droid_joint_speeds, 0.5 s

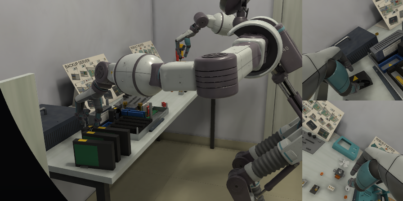R joints 148 94 -101 127 77 -71 35, 586 -461 1011, 0 0 -100, 100 0 0, 2, tips 21 42 153, 24 74 155, 9 54 93. L joints 126 89 -98 111 70 -48 29, 681 532 881, 6 -1 -100, -100 2 -6, 26, tips 21 -26 153, 22 -90 155, 9 -54 93. Torso joints 338. Base. Camera -33 1528 1325, 38 -88 -29, -92 -39 -4

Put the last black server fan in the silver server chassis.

[0.00, 0.00, 0.00, 0.00, 0.00, 0.00, 0.00, 0.98, 0.000, 0.000, 0.000, 0.000, 0.000, 0.000, 0.000, 0.000, 0.000, -0.05, -0.01, -0.02, -0.02, -0.02, 0.07, -0.01, 0.79, 0.000, -0.005, 0.000, 0.000, 0.003, 0.000, 0.000, 0.000, 0.000, 0.000, 0.000, 0.000, 0.000]
